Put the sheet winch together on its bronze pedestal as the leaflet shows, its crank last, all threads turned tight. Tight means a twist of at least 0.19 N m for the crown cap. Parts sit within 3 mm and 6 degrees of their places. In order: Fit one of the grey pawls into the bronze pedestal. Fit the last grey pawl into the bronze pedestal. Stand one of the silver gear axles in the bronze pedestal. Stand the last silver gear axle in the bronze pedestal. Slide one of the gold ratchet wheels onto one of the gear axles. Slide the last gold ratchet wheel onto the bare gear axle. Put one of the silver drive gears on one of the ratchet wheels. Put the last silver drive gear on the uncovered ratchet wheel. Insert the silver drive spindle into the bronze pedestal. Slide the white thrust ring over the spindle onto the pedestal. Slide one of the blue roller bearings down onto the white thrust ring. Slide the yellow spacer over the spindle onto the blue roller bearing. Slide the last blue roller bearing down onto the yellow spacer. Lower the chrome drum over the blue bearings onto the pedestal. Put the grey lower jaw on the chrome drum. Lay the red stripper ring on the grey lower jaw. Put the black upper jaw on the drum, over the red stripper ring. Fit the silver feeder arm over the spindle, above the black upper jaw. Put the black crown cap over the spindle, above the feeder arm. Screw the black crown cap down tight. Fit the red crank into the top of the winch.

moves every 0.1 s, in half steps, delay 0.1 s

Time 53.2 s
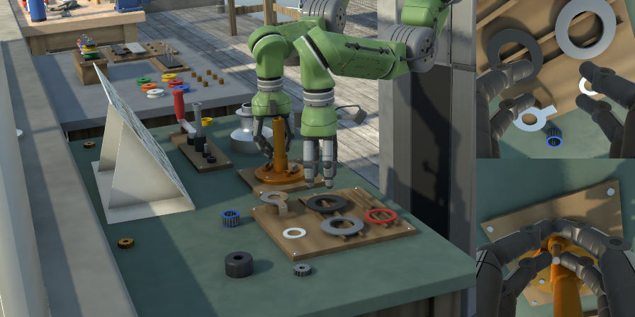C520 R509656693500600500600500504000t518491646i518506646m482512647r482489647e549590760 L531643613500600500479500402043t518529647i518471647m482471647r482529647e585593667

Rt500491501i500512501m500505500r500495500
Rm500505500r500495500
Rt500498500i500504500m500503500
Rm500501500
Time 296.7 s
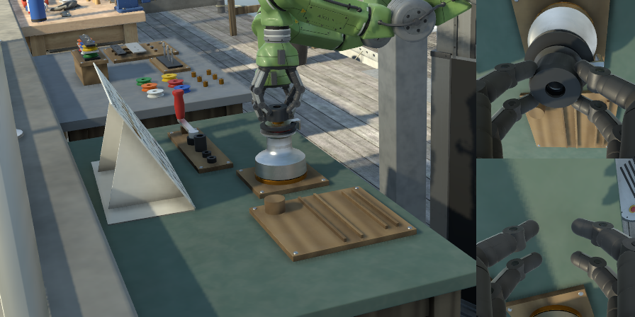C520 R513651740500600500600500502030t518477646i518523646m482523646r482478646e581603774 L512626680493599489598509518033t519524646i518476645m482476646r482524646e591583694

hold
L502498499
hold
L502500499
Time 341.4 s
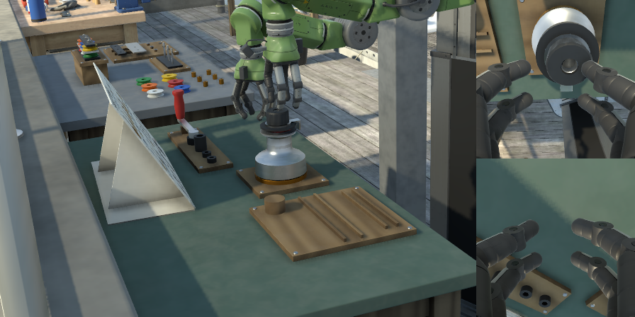C520 R496647746500600500574500432030t518477646i518523646m482523646r482478646e567602771 L519619675499600501473499596047t519531647i518469647m482469647r482532647e595570689

R426496524500602500500 L593496423499478498500
R426496524501602502500 L602506418499476498500
R426498526501602502500 L604518418499474498500
R426498526501604502500 L602528418499474498500
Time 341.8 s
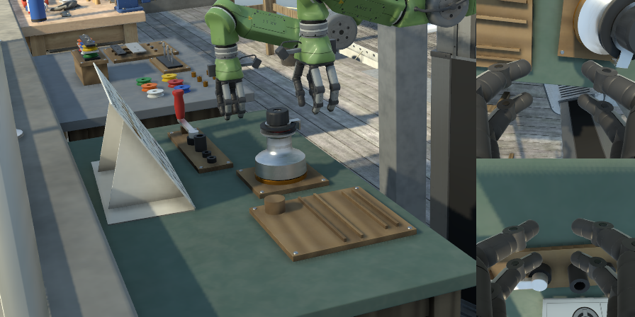C520 R480647752501600500508500400030t518477646i518523646m482523646r482478646e553600769 L539620658499600501457499590047t519531647i518469647m482469647r482532647e610575685

R426498526501602502500 L588534429499478498500
R426498524501602502500 L573536440499482498500
R426502526501602502500 L552528460499488498500
R428506524501598502500 L534518474499492498500
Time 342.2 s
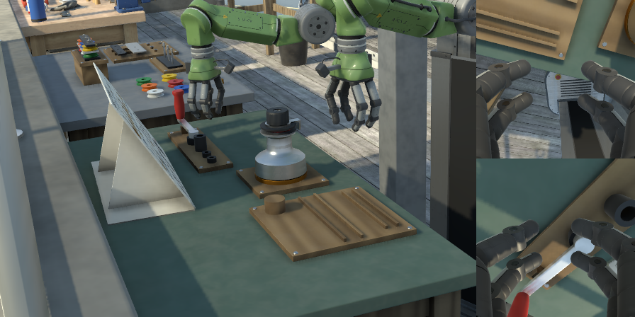C520 R464647757501600500439501420030t518477646i518523646m482523646r482478646e539594770 L553627646499600501445499584047t519531647i518469646m482469647r482532647e619580683

R438514522501586502500 L517508488
R451520518501570502500
R468518512499550503500
R483510506499530503500
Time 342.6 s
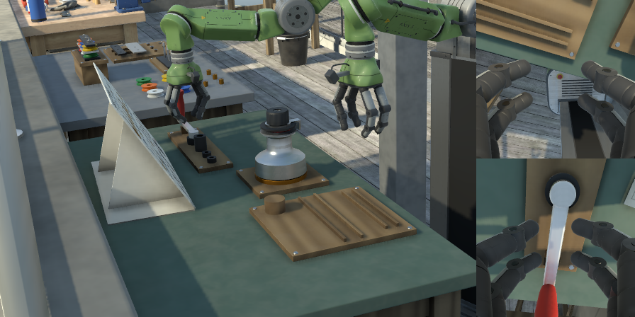C520 R453651761501600500408501461030t518477646i518523646m482523646r482478646e529587770 L555628644500600500444500583047t519531647i518469647m482469647r482532647e620580683

R494504502
R500498500501504502500
hold
hold
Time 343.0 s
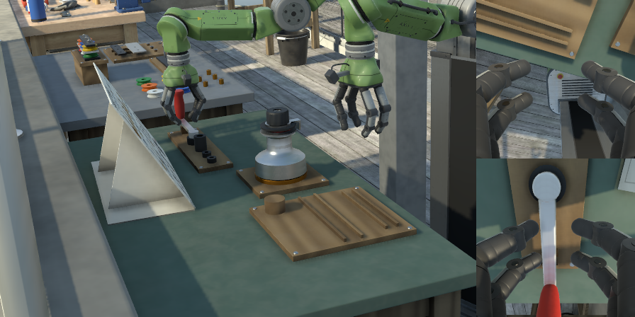C520 R452652762500600500406500467030t518477646i518523646m482523646r482478646e528586770 L555628644500600500444500583047t519531647i518469647m482469647r482532647e620580683

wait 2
R503496497
R505496496
R505496496
hold
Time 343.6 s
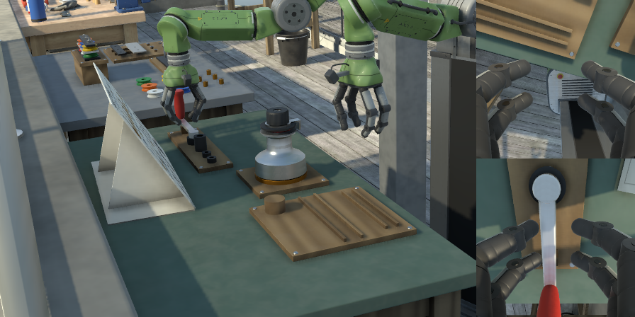C520 R452652761500600500406500467030t518477646i518523646m482523646r482478646e529587770 L555628644500600500444500583047t519531647i518469646m482469647r482532647e620580683

hold
hold
R506502506
R510508511501502502500
R509512510
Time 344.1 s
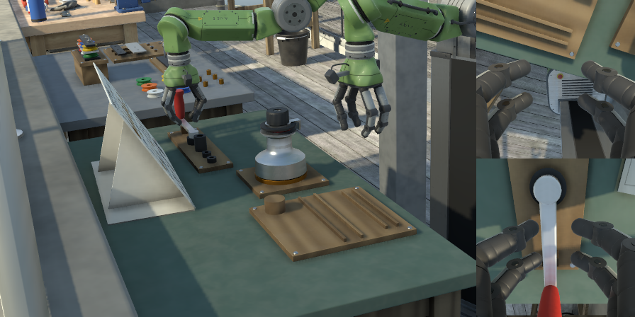C520 R452653762500600500406500467030t518477646i518523646m482523646r482478646e530588771 L555628644500600500444500583047t519531647i518469647m482469647r482532647e620580683

R506512504
R504516501
R502520499
R502520499
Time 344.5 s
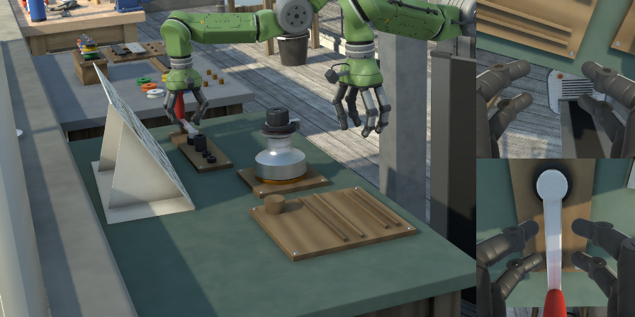C520 R453656763500600500405500468030t518477646i518523646m482523646r482478646e530588771 L555628644500600500444500583047t519531647i518469646m482469647r482532647e620580683

R503516501
R503508501
hold
hold
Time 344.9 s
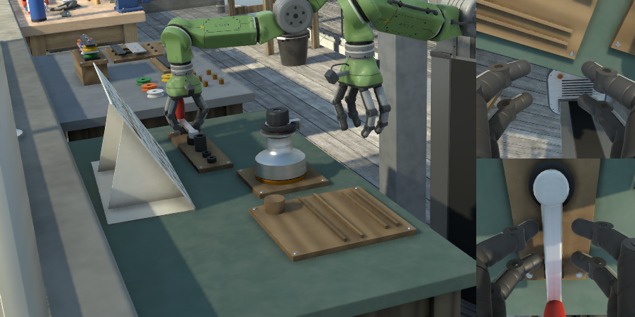C520 R453659763500600500405500467030t518477646i518523646m482523646r482478646e530588771 L555628644500600500444500583047t519531647i518469647m482469647r482532647e620580683

Rt500502500i500498500m500498500r500502500
Rt500507500i500496500m500492500r500504500
Rt500504500i500496500m500495500
Rt500504500i500496500m500495500r500504500
Rt500499500i500496500m500495500r500504500
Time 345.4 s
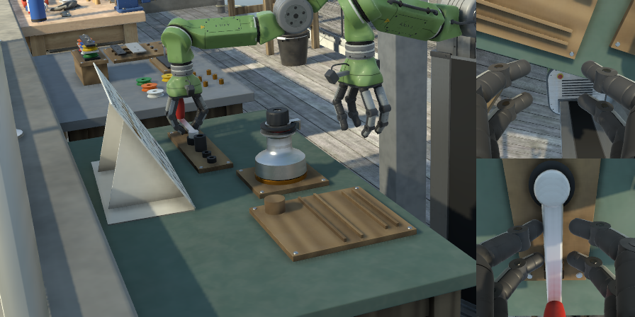C520 R453659763500600500405500467022t518482646i518519646m482518646r482481646e530588771 L555628644500600500444500583047t519531647i518469647m482469647r482532647e620580683

Ri500496500r500504500
Rt501500500i500499500m500499500r500501500
Rt500513496i500485494m500484493r500516494
Rt500524489i500470483m500469482r500531483
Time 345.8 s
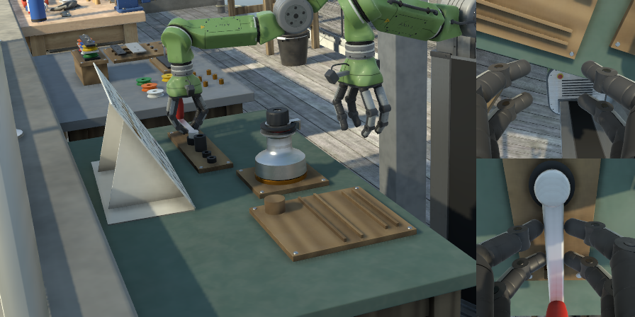C520 R453659763500600500405500467018t519482646i518516646m482515647r482483647e530588771 L555628644500600500444500583047t519531647i518469647m482469647r482532647e620580683

Rt500529484i500462475m500460473r500540474
hold
Ri500464477r500538476
hold
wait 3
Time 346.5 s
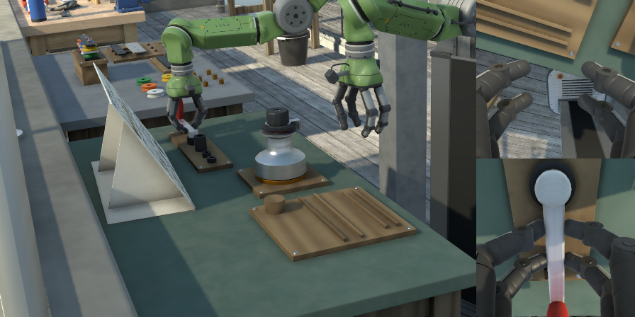C520 R453659763500600500406500467012t519486645i518513645m482513645r482486645e530588771 L555628644500600500444500583047t519531647i518469646m482469647r482532647e620580683

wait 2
R502490499
R503484497
R503472497
R505460496
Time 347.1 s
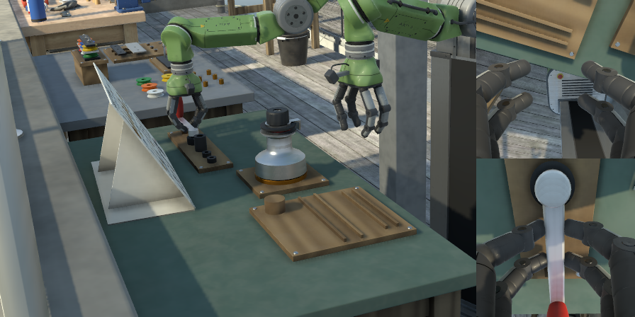C520 R453657763500600500406500467012t519486645i518513645m482513645r482486645e530588771 L555628644500600500444500583047t519531647i518469647m482469647r482532647e620580683

R513448487
R524442475
R536436457
R549436444
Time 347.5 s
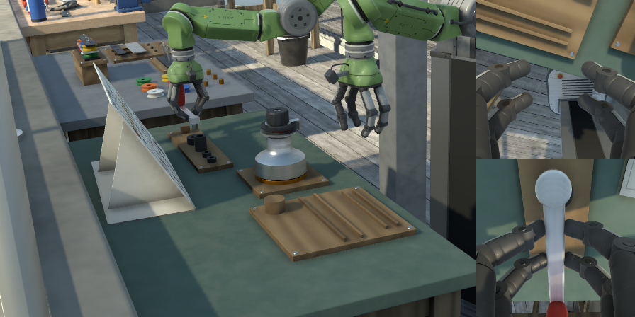C520 R457646758499600500405499467011t519486645i518513645m482513645r482486645e534590769 L555628644500600500444500583047t519531647i518469646m482469647r482532647e620580683

R561436430
R567436421499500498500
R569436416
R569438416
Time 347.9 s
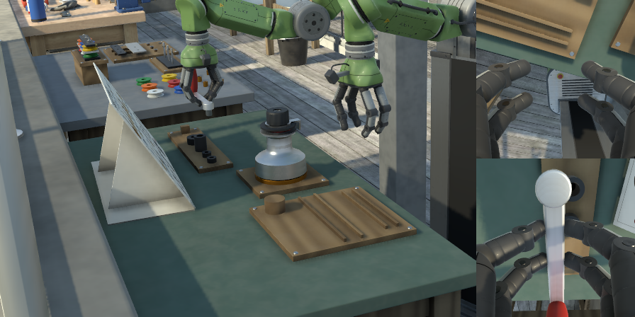C520 R469633742499600500405499467011t519486645i518513645m482513645r482486645e541592763 L555628644500600500444500583047t519531647i518469647m482469647r482532647e620580683

R569438416
R570438418
R570440418
R571444420501498497500
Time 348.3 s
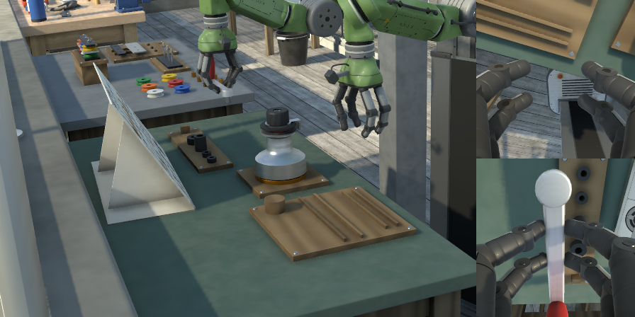C520 R483621725499600500405499467011t519486645i518513645m482513645r482486645e547586757 L555628644500600500444500583047t519531647i518469647m482469647r482532647e620580683

R570452418
R570464418
R568476419
R567488421
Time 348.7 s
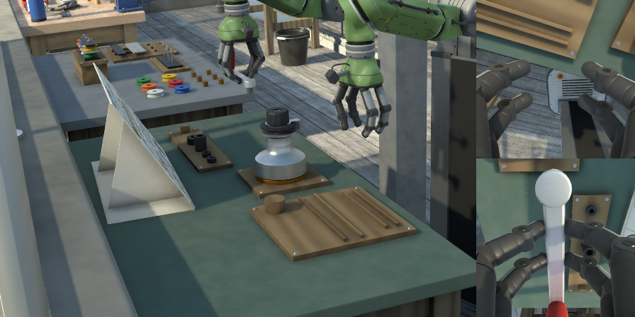C520 R497613707500600500406500467011t519486645i518513645m482513645r482486645e553578751 L555628644500600500444500583047t519531647i518469647m482469647r482532647e620580683

R559496430
R550504441498498501500
R539512458
R527518472
